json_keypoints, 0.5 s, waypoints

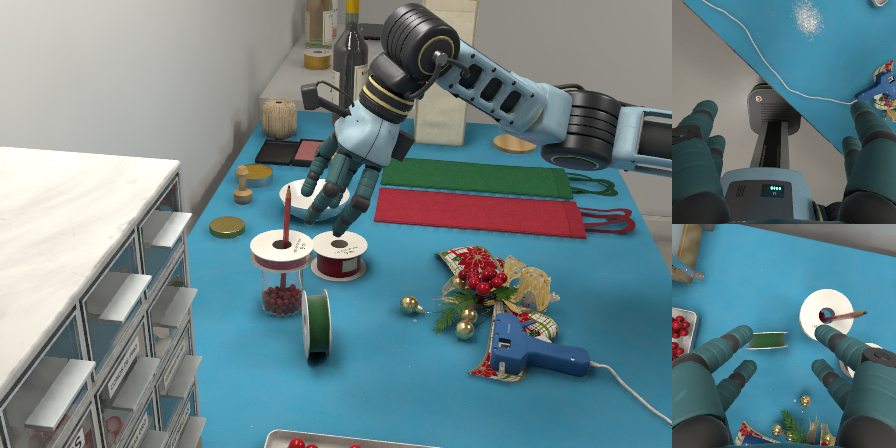R 574 -567 189, 38 -24 -89, -53 -84 0, 53, tips 19 -35 131, 19 35 131, -19 35 131, -19 -35 131. L 443 -73 325, 0 0 -100, 0 -100 0, 112, tips 19 66 131, 19 -66 131, -19 -66 131, -19 66 131. Camera 1066 73 594, -55 -69 -47, -79 61 3
{"right": {"points": [528.1, -538.2, 296.2, 593.7, -536.4, 189.3, 554.7, -598.0, 189.2], "thumb": [18.7, -34.6, 130.8], "index": [18.6, 34.5, 130.9], "middle": [-18.6, 34.9, 131.0], "ring": [-18.6, -35.0, 130.9]}, "left": {"points": [443.5, -73.3, 445.1, 443.3, -139.0, 325.0, 443.3, -7.3, 325.2], "thumb": [18.6, 66.1, 131.0], "index": [18.6, -66.1, 131.0], "middle": [-18.6, -66.1, 131.0], "ring": [-18.6, 66.1, 131.0]}}

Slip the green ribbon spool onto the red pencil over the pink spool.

{"right": {"points": [589.4, -514.8, 246.4, 637.9, -539.0, 135.7, 610.5, -586.2, 148.2], "thumb": [18.7, -26.7, 130.7], "index": [18.6, 25.8, 131.0], "middle": [-18.6, 26.1, 131.1], "ring": [-18.6, -26.3, 131.1]}, "left": {"points": [443.7, -73.1, 445.1, 443.5, -138.8, 325.0, 443.5, -7.1, 325.2]}}
